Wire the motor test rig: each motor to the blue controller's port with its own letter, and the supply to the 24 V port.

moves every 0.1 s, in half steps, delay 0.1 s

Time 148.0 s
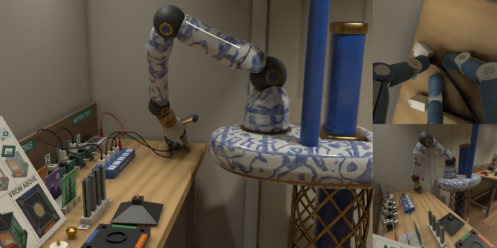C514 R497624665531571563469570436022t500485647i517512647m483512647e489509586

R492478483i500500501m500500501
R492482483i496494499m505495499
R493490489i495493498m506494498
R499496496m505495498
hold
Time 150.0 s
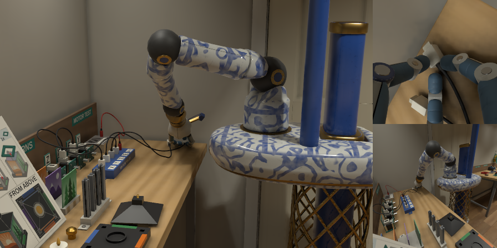C514 R498625669513570570487571431015t500485647i514508646m486508647e486526565

R497500504500528500500
R497500504498526500500
R500500502498516500500
hold
R500500498
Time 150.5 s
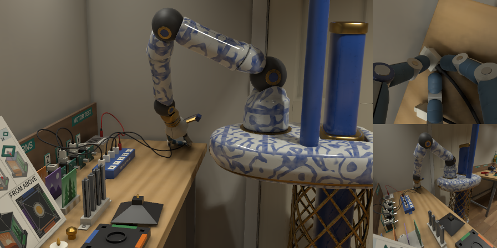C514 R498625670527571566473571435015t500485647i514508646m487508646e488511587

hold
hold
hold
hold
R502504500
R502510500
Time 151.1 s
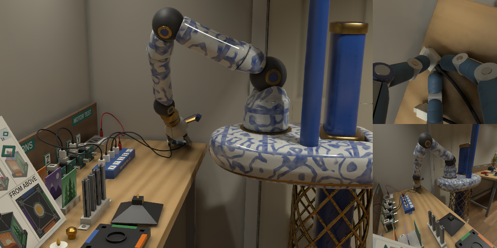C514 R498625670527571566473571434015t500485647i514508646m487508646e488511587

hold
R500506502
Ri501503502
Ri501504502m499505502
Rt500494500i489496497m511497497
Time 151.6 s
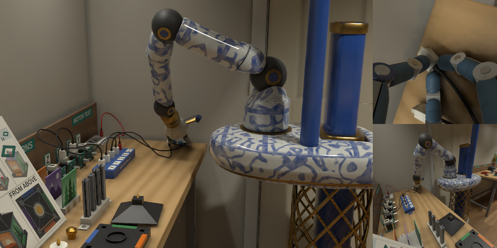C514 R498626670527571566473571435012t500485647i513505646m487505645e487512587

Ri479492489m520492490
Ri481493489m518493490
Ri485496491m513497493
Ri486499493m512500495
Ri487499494m511501495
